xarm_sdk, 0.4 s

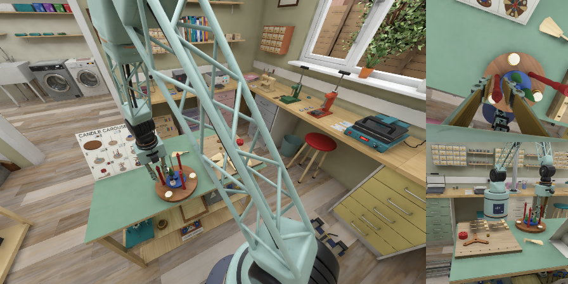R 609 235 103, 0 0 -100, 17 -98 0, 34. Base. Camera 57 174 758, 69 -32 -65, -42 -91 0
arm.set_servo_cartesian([609.0, 235.0, 103.4, -179.9, 0.0, 10.0])
arm.set_gripper_position(165)
base.move(0.0, 0.0, 0.0)

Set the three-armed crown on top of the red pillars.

arm.set_servo_cartesian([633.9, 238.0, 120.4, -179.9, 0.0, 9.7])
base.move(0.0, -0.1, 0.0)
